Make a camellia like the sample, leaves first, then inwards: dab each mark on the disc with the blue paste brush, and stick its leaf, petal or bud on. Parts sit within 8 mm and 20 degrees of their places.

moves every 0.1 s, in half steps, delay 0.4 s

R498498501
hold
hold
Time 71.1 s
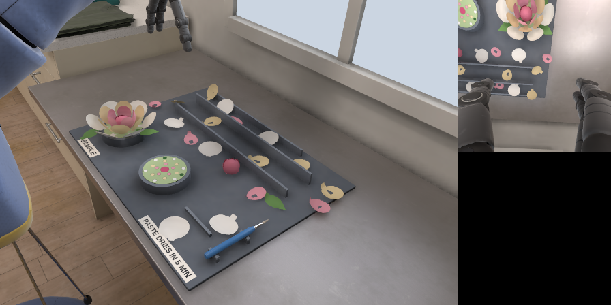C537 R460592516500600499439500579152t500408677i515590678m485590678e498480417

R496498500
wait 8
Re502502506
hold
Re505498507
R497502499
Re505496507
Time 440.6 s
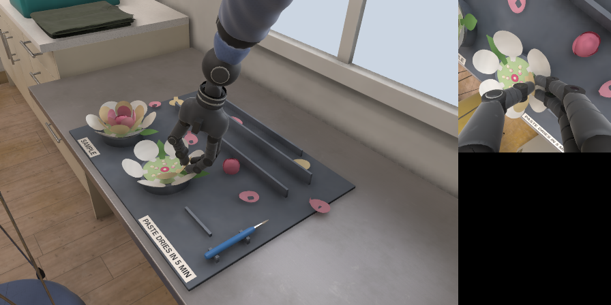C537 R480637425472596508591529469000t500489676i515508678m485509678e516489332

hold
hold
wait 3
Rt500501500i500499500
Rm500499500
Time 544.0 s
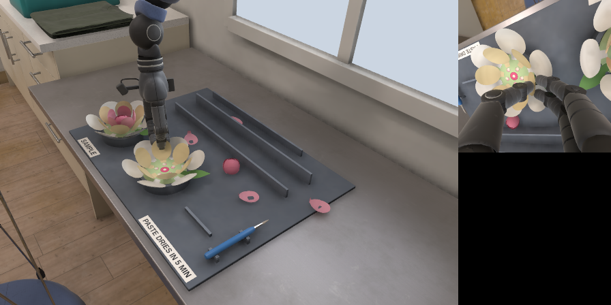C537 R460636446507597477471524593001t500487677i515511679m485510678e521495405

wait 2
R497500499t500501500i500499500
Rt500506499i500494499m500495499
R497500499m500494500
R498500501t500506500i500494500
Rt500501500i500499500m500499500
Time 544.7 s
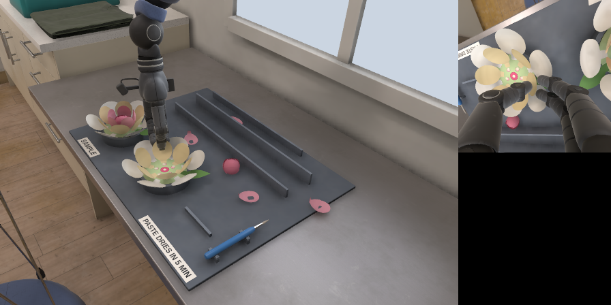C537 R460636446507597477471524593007t500484677i515514679m485513678e521495405

Rt500501499i500499499m500500499
hold
Rt500504499i500497499m500497499
R497496499
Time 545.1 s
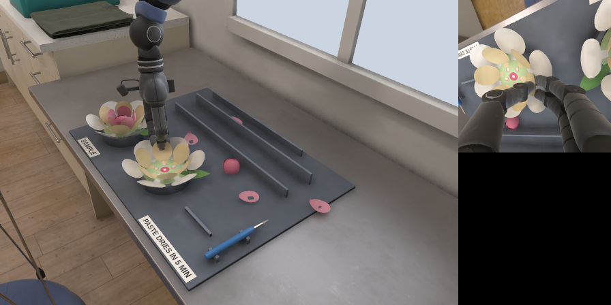C537 R460636446507597477471524593000t500489677i515509679m485509679e521496405

R497494499
hold
R497494499
hold
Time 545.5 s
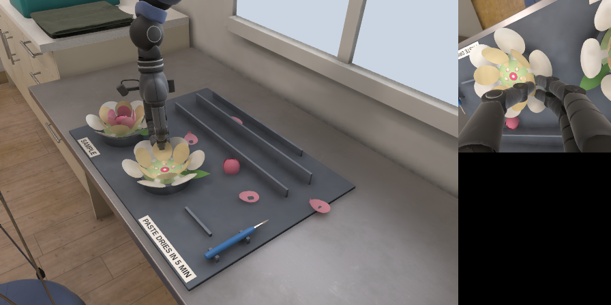C537 R460636446507597477471524593000t500489676i515509678m485510678e521496405

hold
hold
hold
R496496500
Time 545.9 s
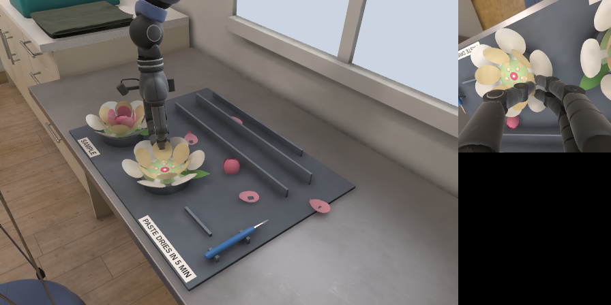C537 R460636446507597477471524593000t500490677i515509678m485509678e521495405

R496494500502502499500
R496494502506504500500
R496496500506506500500
R495496498506506500500
hold
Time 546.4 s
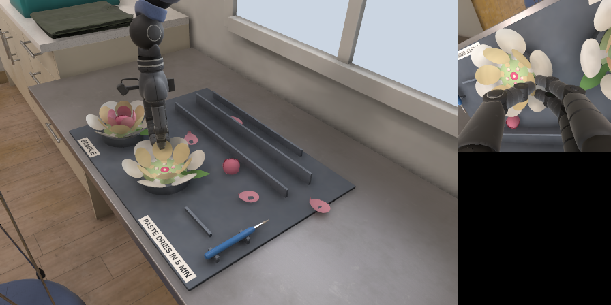C537 R460636446507597477471524593000t500490677i515509678m485509678e521495405

R498496501
hold
hold
hold
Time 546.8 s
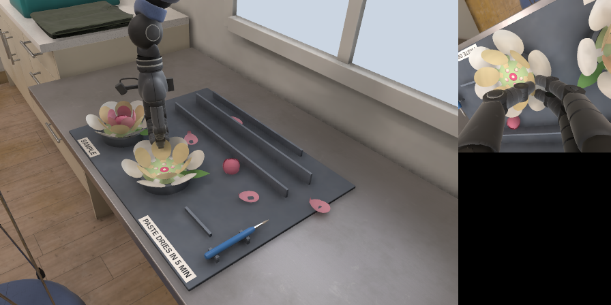C537 R459635446507598481475520595000t500490677i515509678m485509678e522495401

R497500497
hold
R497500499
hold
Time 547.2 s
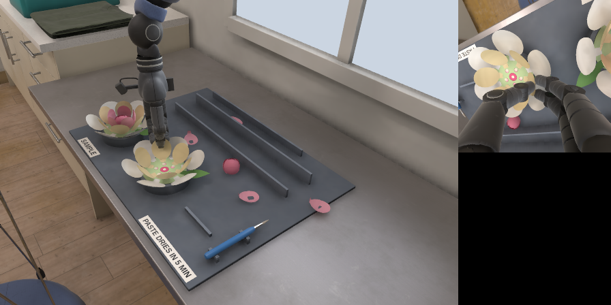C537 R459635446506598482475519595000t500490677i515509678m485509678e522495401

hold
hold
hold
hold
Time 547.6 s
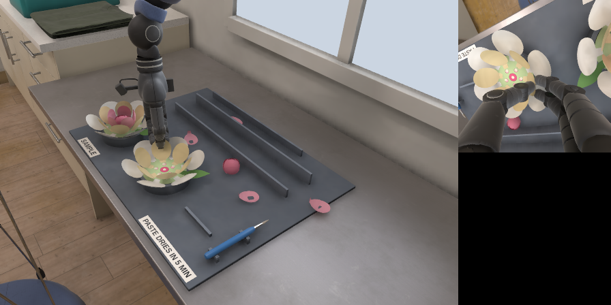C537 R459635446506598482475519595000t500490677i515509678m485509678e522495400

R497496499
hold
hold
hold
hold
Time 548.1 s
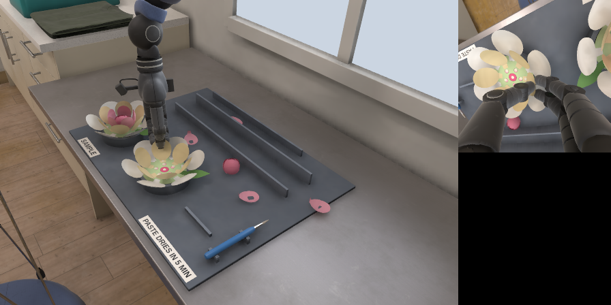C537 R459635446506598482475519595000t500490677i515509678m485509678e522495400

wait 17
Rt500502499i500498500m500499500
Rt500501500i500499500
Rt500499500i500501500m500501500
Rt500498500i500502500m500502500
Rt500496500i500504500m500504500
Rt500495500i500505500m500505500
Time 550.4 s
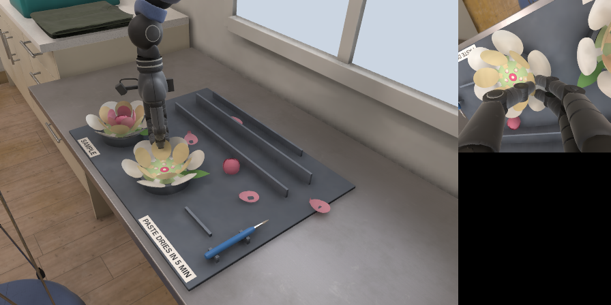C537 R459635446506598482475519595000t500490677i515509679m485509679e522495400

Rm500503500
Rt500498500
hold
Ri500500499
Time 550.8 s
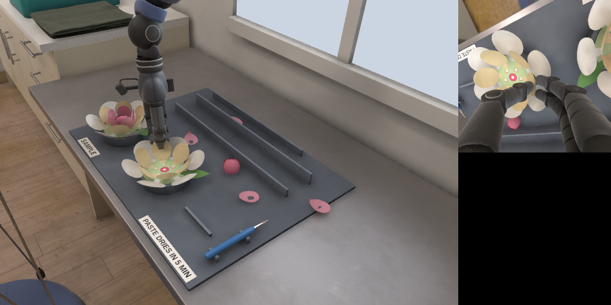C537 R459635446506598482475519595001t500488677i515511679m485511679e522495400

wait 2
R498492501t500498499i500502500m500502499
R500486504i500503500m500503499
R499478509t500498500
R497474510m500502500
R499466513
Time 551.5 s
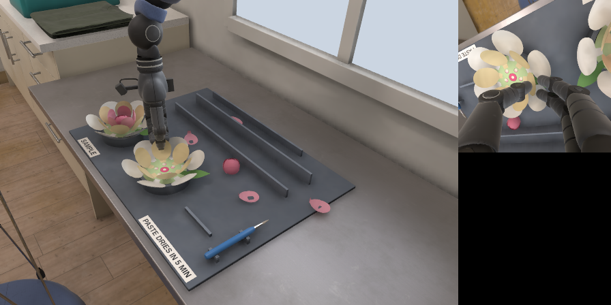C537 R459635446506598482475519595008t500484677i515514678m485514679e522495400

R499460520t500498500i500502500m500502500e506472504
R492466540503502501500
R483480563504504500500t500496499i500504500m500504500
R478494584506506500500t500497500
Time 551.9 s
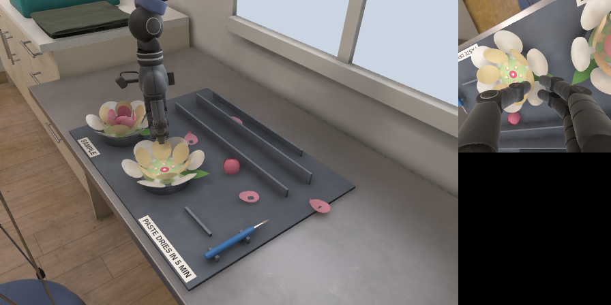C537 R460631448506598482475519595013t500482677i515517678m485517678e522493401

R473504598507506501500t500496500i500504500m500504500
R472510600507506501500t500496500i500504500m500504500e482512568
R473512602509506501500t500496500i500504500m500504500e479512569
R474514601509508501500t500496500i500504500m500504500e478516563
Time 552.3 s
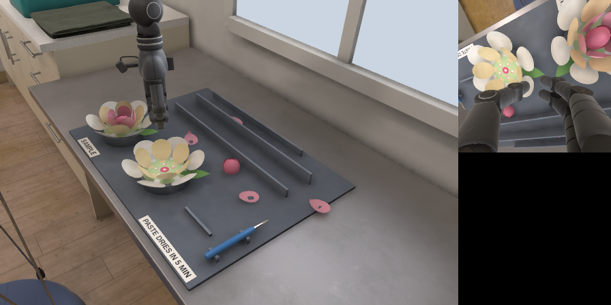C537 R458626458506599484477517596018t500479676i515519678m485520678e522490406

R474516599510508503500t500496500i500504500m500504500e478518557
R474518599510508503500t500495500i500505500m500505500
R474518599509506501500i500504500
R473520598509506501500t500496500i500505500m500505500
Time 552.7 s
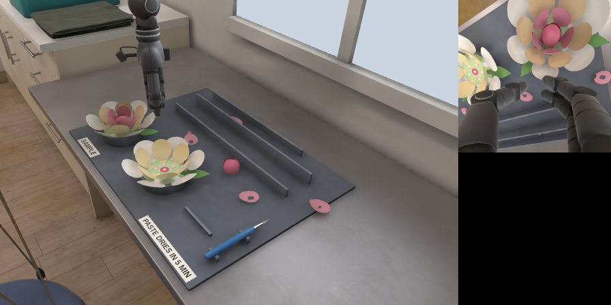C537 R453628480504599489481512598027t500474676i515524678m485524678e517492422

R473522598510506503500t500496500i500504500m500504500
R475522588510506503500t500496500i500504500m500504500
R480520573507506501500t500497500i500503500m500503500e474518541
R485516554506504500500
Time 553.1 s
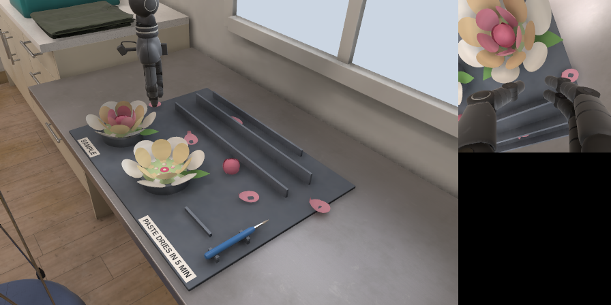C537 R447633501502600494487507599037t500469677i515529678m485529678e511497436

R489514537506502500500
R492510518
R496502506
hold
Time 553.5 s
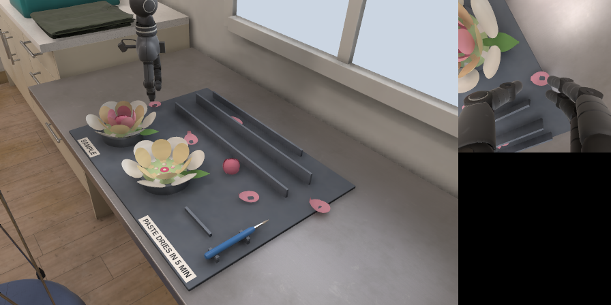C537 R443638519500600498491502600046t500465677i515533678m485534678e505502447

R497498499
hold
hold
hold
